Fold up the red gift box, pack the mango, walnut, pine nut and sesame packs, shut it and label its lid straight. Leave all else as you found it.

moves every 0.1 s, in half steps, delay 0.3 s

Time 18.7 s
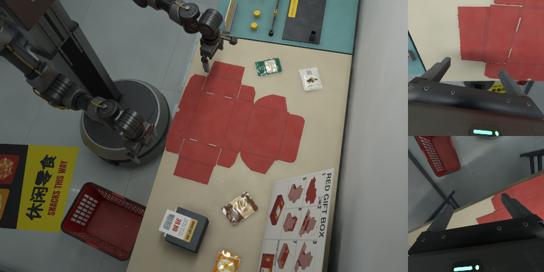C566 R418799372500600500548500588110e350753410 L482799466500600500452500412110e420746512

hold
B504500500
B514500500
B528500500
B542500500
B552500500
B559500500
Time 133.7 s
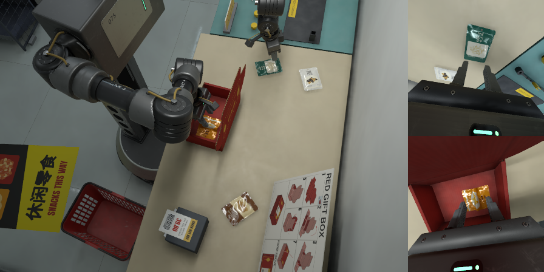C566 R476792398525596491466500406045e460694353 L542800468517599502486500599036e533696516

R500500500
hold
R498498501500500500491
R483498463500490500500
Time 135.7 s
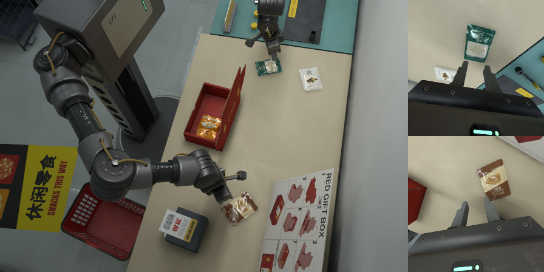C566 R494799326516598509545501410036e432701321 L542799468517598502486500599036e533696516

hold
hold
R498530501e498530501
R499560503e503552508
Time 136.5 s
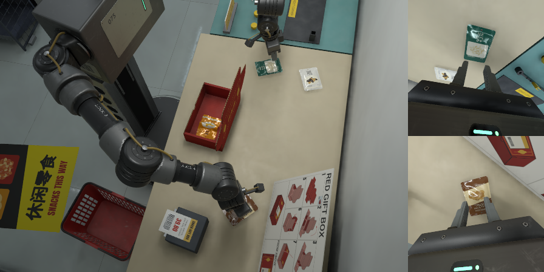C566 R502808320515598510553500415036e439710327 L542800468517599502486500599036e533696516

R498520501
R500512500
R500508500
R500506500
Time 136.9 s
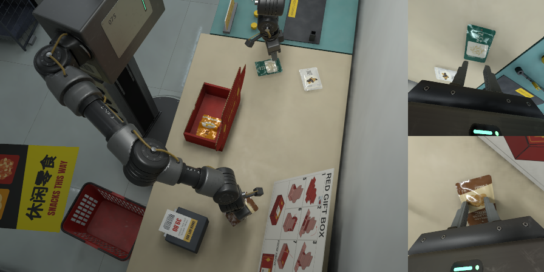C566 R502818320515598509553500415036e440716329 L542799468517599502486500599036e533696516

hold
R498506501500500500490
R498506501500500500490
R498506501500500500490
hold
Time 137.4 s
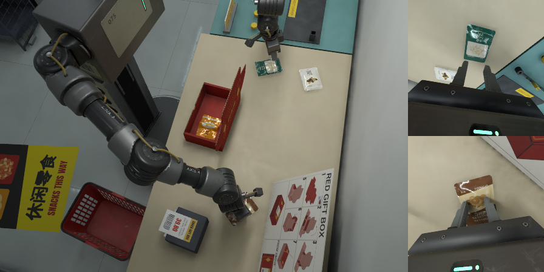C566 R502819320515598509553500415036e441716329 L542799468517598502486500599036e533696516

R498506501501500502490
R498506501501500502490
R498506501500500500491
R497506499500500500491
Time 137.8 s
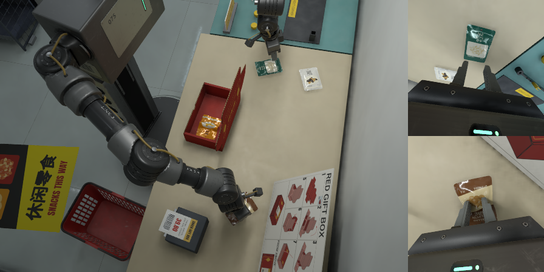C566 R502819320515598509553499415020e440716329 L542799468517598502486500599036e533696516

hold
hold
R498506501
hold
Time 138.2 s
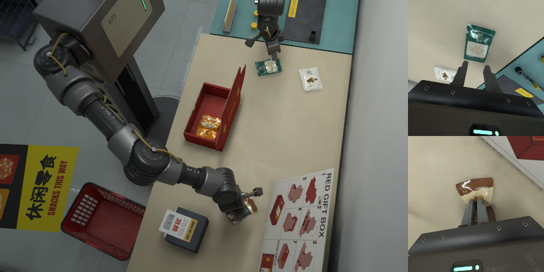C566 R502819320515598509553499415007e440716329 L542799468517599502486500599036e533696516

R498506501501500502495
hold
hold
hold
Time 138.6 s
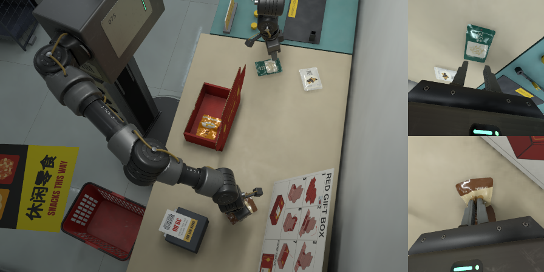C566 R502819320515598509553499415003e440716329 L542799468517599502486500599036e533696516

R498496501500500500500
R498476501
R500446500
R502414499
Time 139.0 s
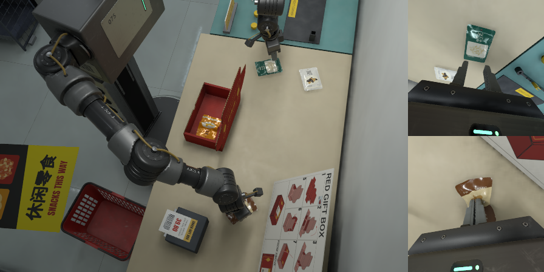C566 R502819320515598509553500415002e440716329 L542799468517598502486500599036e533696516

R500416500
R498452501
hold
hold
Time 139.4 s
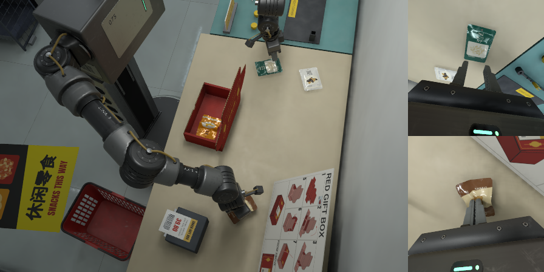C566 R502807320516598509553499415001e438706325 L542800468517599502486500599036e533696516

hold
hold
R498498501
hold
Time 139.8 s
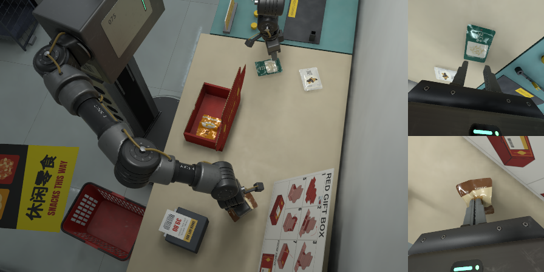C566 R502804320515598509553500415001e437705325 L542800468517599502486500599036e533696516

hold
hold
hold
hold
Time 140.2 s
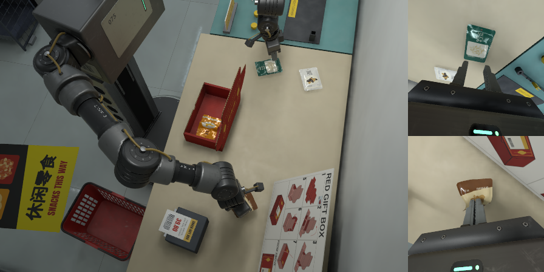C566 R502804320515598509553500415001e437705325 L542799468517599502486500599036e533696516

hold
hold
hold
hold
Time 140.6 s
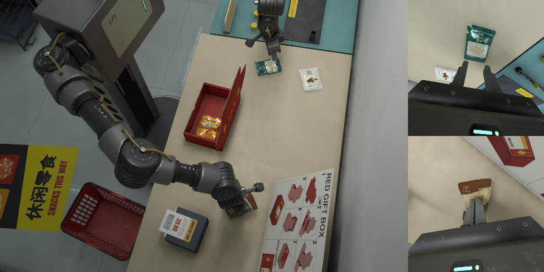C566 R502804320515598509553500415001e437705325 L542799468517599502486500599036e533696516

hold
hold
hold
R463488531500510500500
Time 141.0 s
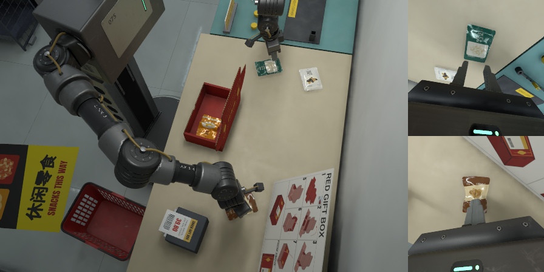C566 R502804320515598509553500415000e437705325 L542800468517599502486500599036e533696516

R457486536500512500500
R469488523
hold
hold
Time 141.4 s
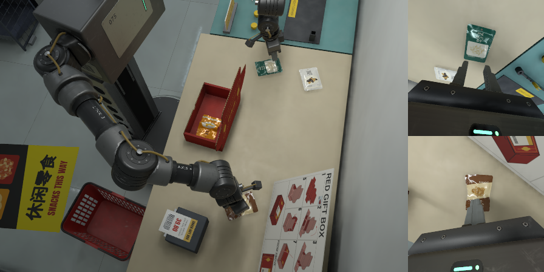C566 R497802324515598508549500413000e432703321 L542800468517599502486500599036e533696516

R517506493500514500540
R531508489500530500540
R538510485501538502540
R536514486501536502537
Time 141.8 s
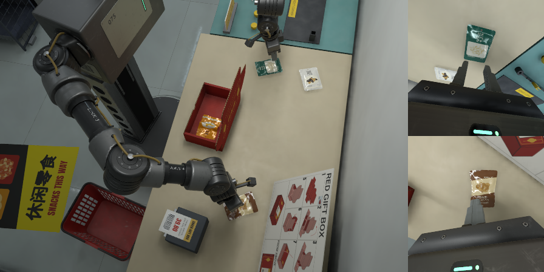C566 R497802324516598508546500411000e432703321 L542800468517599502486500599036e533696516

R525532491500522500500
R511552495
R502562499
R497558499
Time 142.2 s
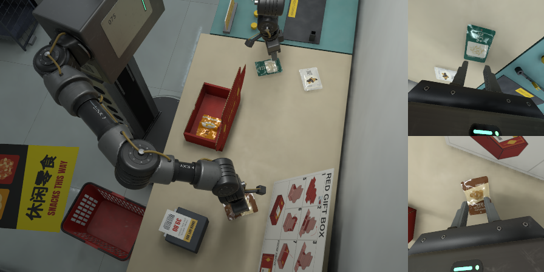C566 R504806321517598505525501403044e438708326 L542799468517599502486500599036e533696516

R498546501
R500532500
R500522500
R500514500
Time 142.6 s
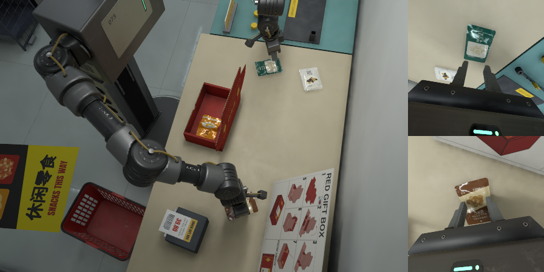C566 R504817321517598505524501403044e440716329 L542799468517599502486500599036e533696516

R498512501
hold
R497512499501502502490
R497512499501502502490
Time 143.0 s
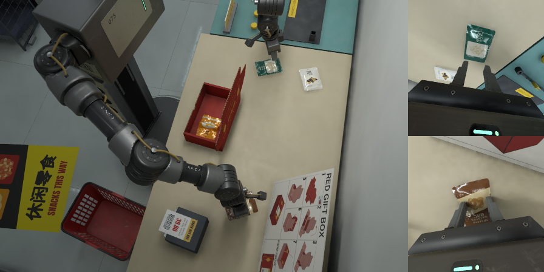C566 R505819321517598504525500403044e441718330 L542799468517598502486501599036e533696516

R497512502501500502490
R497512502501500502490
R497512502501500502490
R497512502501500502490
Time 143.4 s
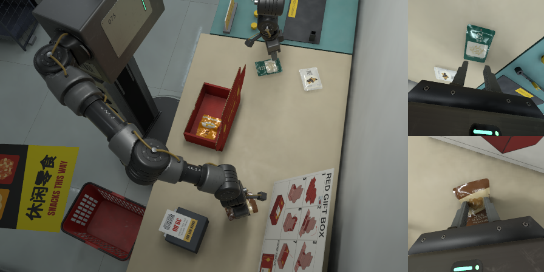C566 R505819321517598504524500403035e441718330 L542799468517598502486500599036e533696516

R497512502500500500490
R498512501500500500490
R498512501501500502490
R497512499501500502491
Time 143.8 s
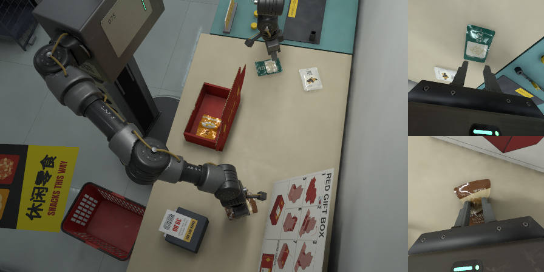C566 R505819321517598504524500403025e441718330 L542799468517598502486500599036e533696516

R497512499500500500492
R497512499500500500495
hold
hold
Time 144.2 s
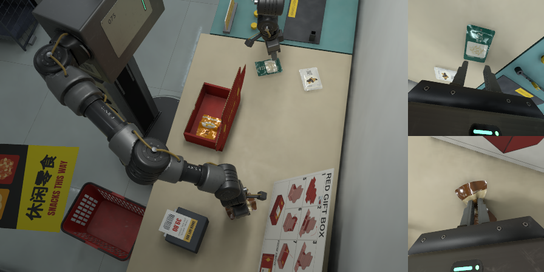C566 R505819321517598504524500403009e441718330 L542799468517598502486501599036e533696516

hold
hold
R496512501501500502490
hold
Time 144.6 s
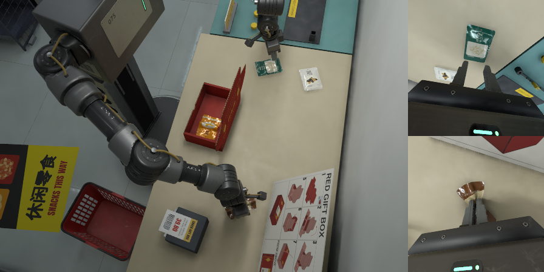C566 R505819321518598504524500403005e441718330 L542799468517598502486500599036e533696516

R496502501
R496482501
R498450501
R500416500
